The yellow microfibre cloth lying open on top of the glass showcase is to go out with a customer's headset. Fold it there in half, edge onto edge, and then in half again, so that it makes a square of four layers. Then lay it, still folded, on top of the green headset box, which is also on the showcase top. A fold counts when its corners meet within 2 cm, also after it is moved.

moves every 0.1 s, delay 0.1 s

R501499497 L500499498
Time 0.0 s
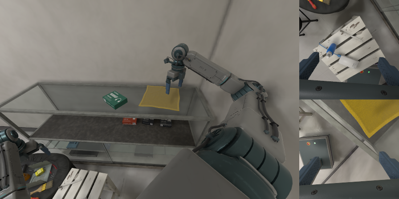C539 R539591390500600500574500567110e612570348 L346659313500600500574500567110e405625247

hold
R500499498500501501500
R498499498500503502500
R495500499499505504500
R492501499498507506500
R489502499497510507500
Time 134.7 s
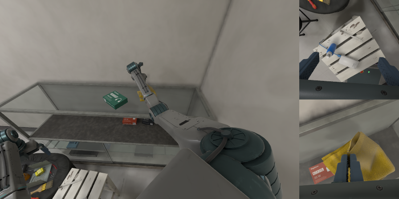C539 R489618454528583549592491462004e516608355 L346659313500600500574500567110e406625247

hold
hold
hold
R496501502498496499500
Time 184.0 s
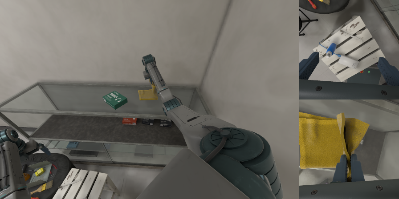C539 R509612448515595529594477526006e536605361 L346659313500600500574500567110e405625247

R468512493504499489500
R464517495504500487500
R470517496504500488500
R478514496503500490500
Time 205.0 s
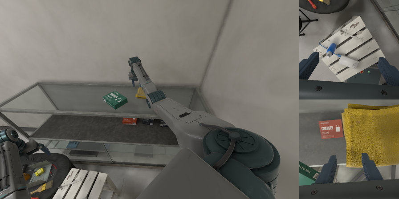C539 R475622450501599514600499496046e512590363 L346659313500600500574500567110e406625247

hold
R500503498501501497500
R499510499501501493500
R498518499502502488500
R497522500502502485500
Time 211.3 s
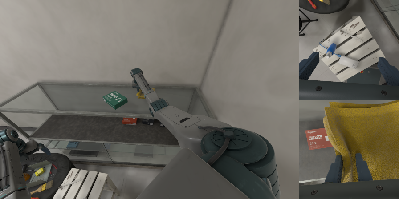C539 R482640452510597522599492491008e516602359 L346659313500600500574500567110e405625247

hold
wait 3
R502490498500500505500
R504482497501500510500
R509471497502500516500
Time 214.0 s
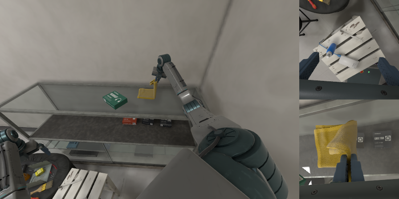C539 R516609447483592536597521492006e564605360 L346659313500600500574500567110e405625247

hold
hold
hold
hold
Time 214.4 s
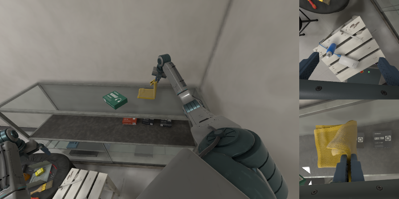C539 R516609447483592536597521492006e564605360 L346659313500600500574500567110e405625247

hold
hold
hold
hold
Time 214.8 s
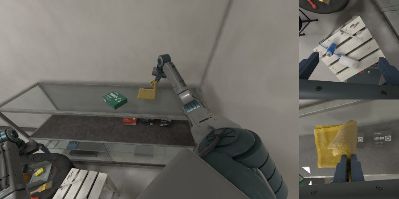C539 R516609447483592536597521492006e564605360 L346659313500600500574500567110e405625247

hold
hold
hold
hold
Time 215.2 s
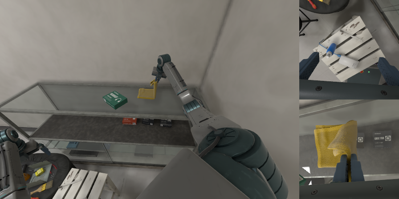C539 R516609447483592536597521492006e564605360 L346659313500600500574500567110e405625247

R504499498502502503500
R508500498504504507500
R513502497507507512500
R516503497509508516500
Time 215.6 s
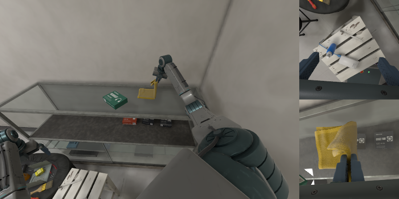C539 R518610447479589540596527489006e572605357 L346659313500600500574500567110e405625247

R518503497510509518500
R519504497510510519500
R519505497510511518500
R519507497509512517500
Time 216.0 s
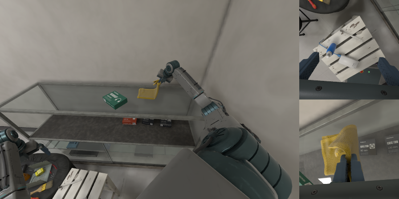C539 R524612447467578553586548483006e593600350 L346659313500600500574500567110e405625247

R516507497508511514500
R513505497506509511500
R507502497504505507500
hold
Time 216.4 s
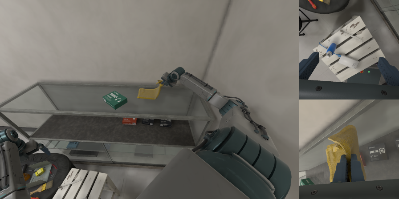C539 R529614447463569562577560478006e607591345 L346659313500600500574500567110e405625247

hold
hold
hold
hold
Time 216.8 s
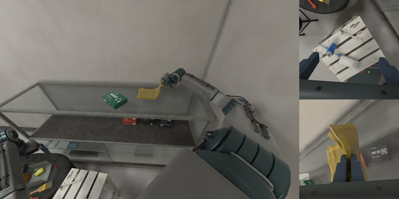C539 R529615447463569563576561478006e608590344 L346659313500600500574500567110e405625247

hold
hold
hold
hold
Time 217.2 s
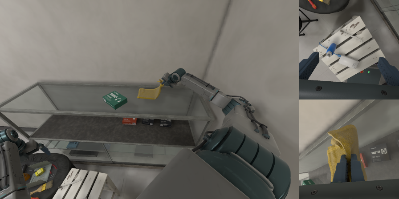C539 R529615447463569563576561478006e608590344 L346659313500600500574500567110e405625247

hold
hold
R503499498498498498500
R506500499496496495500
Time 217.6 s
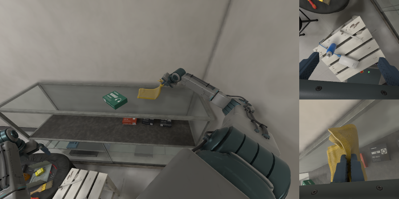C539 R529615447463569563576561478006e608590344 L346659313500600500574500567110e405625247

R510501500493494491500
R512502501492492488500
R513503501490491487500
R514503500490490486500
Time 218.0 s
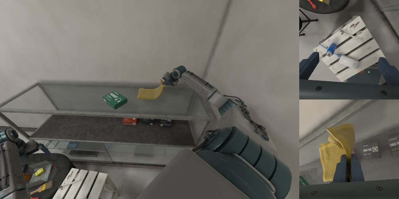C539 R532616448466577554583551480006e605592346 L346659313500600500574500567110e405625247

R514503500490491486500
R514504500490491485500
R514507500490492484500
R514508499490493483500
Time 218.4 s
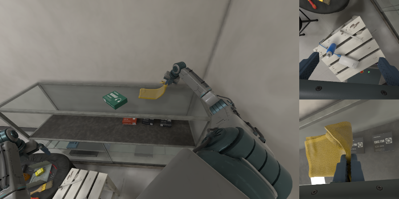C539 R537617448474587541592535484006e596596350 L346659313500600500574500567110e405625247

R516511499490493483500
R518513500490494483500
R518515499492495486500
R516514499494497489500
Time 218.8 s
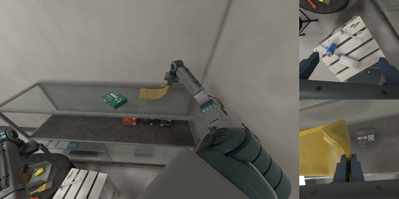C539 R542622449488595529598515489006e585600354 L346659313500600500574500567110e405625247

R511510498
R506504498498499497500
hold
R501498498
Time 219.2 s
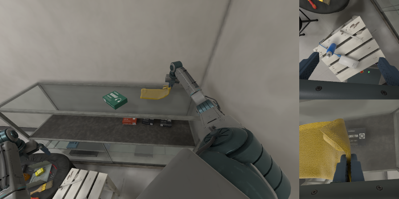C539 R546626449495597525599508491006e581602356 L346659313500600500574500567110e405625247

hold
hold
R500498498501500499500
hold
hold
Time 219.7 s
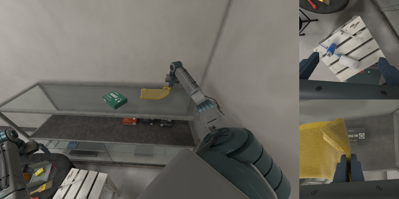C539 R546626449495597525599507491006e581602356 L346659313500600500574500567110e405625247

R502500498499501504500
R505502498497502508500
R508506498496504513500
R510508498495505516500
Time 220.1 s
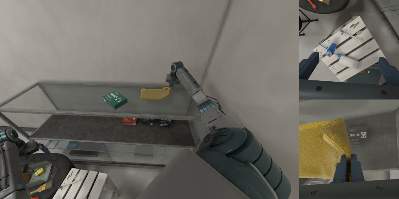C539 R547626449491597523599512490006e583601355 L346659313500600500574500567110e405625247

R511510498495506518500
R512510498495506519500
R512511498496506520500
R512513498497506521500
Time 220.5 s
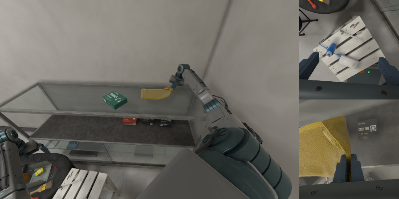C539 R550631449473594519593531482006e589598354 L346659313500600500574500567110e405625247

R513515498499506521500
R514517498499506520500
R514517498500503517500
R512515498500501513500
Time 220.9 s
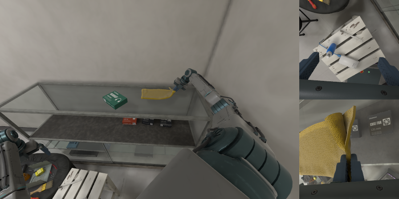C539 R554636449452586519582551476006e598595350 L346659313500600500574500567110e405625247

R508510498500500508500
hold
hold
hold
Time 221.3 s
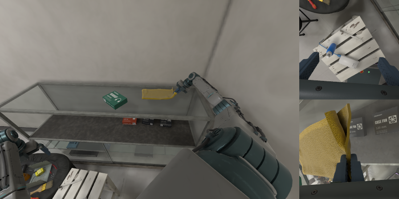C539 R557640449445581519577558475006e600595348 L346659313500600500574500567110e405625247

hold
hold
R501498498500500501528
hold
R500498498
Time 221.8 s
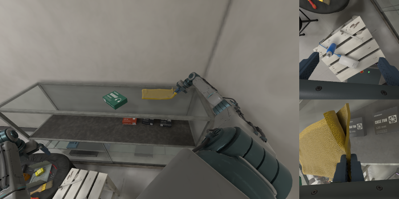C539 R557640449445581519577558475006e600595348 L346659313500600500574500567110e405625247

hold
hold
hold
hold
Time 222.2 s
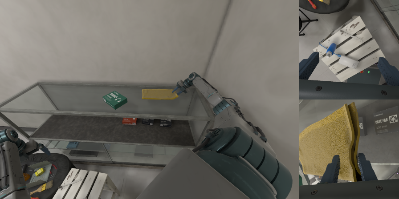C539 R557640449444581519577559475034e600595348 L346659313500600500574500567110e405625247

hold
R502493497
R506484496
R509475495500499498500
R511469495500497494500
R509471497499494489500
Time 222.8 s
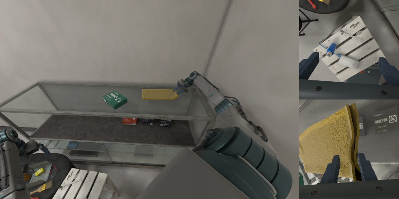C539 R559636448445581518578558475034e602591348 L346659313500600500574500567110e405625247

R505478500499492484500
R501485503498491481500
R498489504498490480500
R497491504498490479500
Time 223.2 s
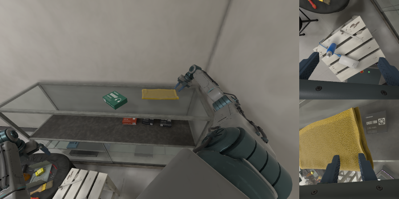C539 R560629449459590513589543482034e594592354 L345659313500600500574500567110e404625247

R495492503498489479500
R494494502498490481500
R493495501499491484500
R495497500499494489500
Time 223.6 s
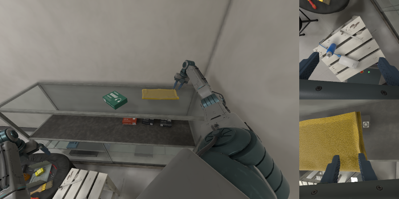C539 R559627451477597507597523492034e584593358 L346659313500600500574500567110e405625247

R497497499
hold
hold
hold
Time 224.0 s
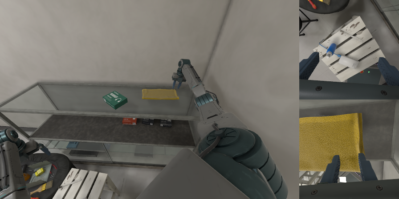C539 R558627451486599505599514497034e579594361 L346659313500600500574500567110e405625247

hold
R501505499500499499510
R502513500500498499500
R504523502501497499500
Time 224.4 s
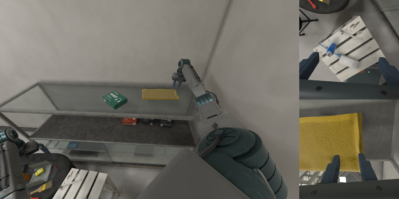C539 R558628451487599505599514497034e578594361 L346659313500600500574500567110e405625247

R506529502501496499500
R505533502
R504533500
R501529499500499500500
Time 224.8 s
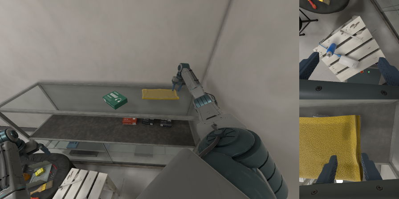C539 R560638453487599505599513501044e576597360 L346659313500600500574500567110e405625247

R500522498
R500512498
R500504498
hold
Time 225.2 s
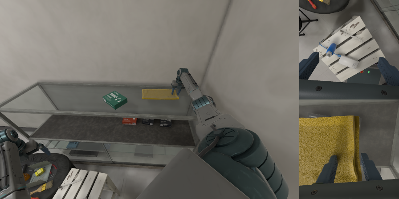C539 R560645453487599505599513502044e575598360 L346659313500600500574500567110e405625247

hold
R500499498501500500490
R500500498500500500490
R500501498500500500490
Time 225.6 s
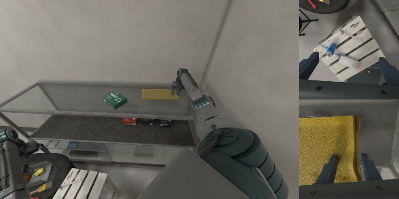C539 R560646453487599505599513502044e575599360 L346659313500600500574500567110e405625247

R500502498
hold
R500502498500500500490
R500502498500500500490
